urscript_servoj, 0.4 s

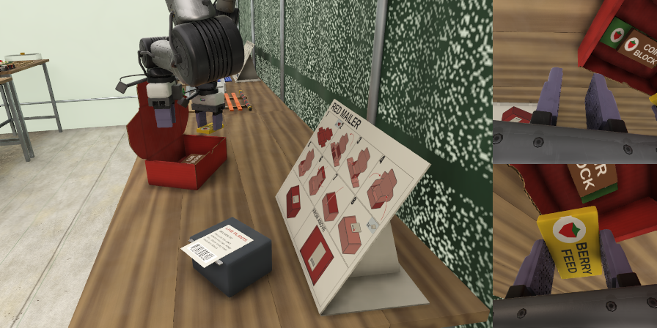R joints 28 34 -112 111 15 -71 22, 117 -128 938, 0 0 -100, 99 -14 0, 51. L joints -32 15 -38 125 -8 -91 59, 117 105 1017, 0 0 -100, 33 -94 0, 28. Torso joints 681. Base. Camera -437 883 1277, 36 -85 -39, -93 -38 -4
servoj([0.4832, 0.5948, -1.9578, 1.9442, 0.2581, -1.2387, 0.3841]) # right
rq_move(118) # right
servoj([-0.5554, 0.2666, -0.6565, 2.1820, -0.1469, -1.5862, 1.0265]) # left
rq_move(179) # left
set_torso([0.681])
set_base([0.000, 0.000, 0.0000])

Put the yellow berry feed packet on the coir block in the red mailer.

servoj([0.5491, 0.3572, -1.9646, 1.7908, 0.3992, -1.2750, 0.2049]) # right
rq_move(125) # right
servoj([-0.5560, 0.2642, -0.6587, 2.1807, -0.1478, -1.5850, 1.0273]) # left
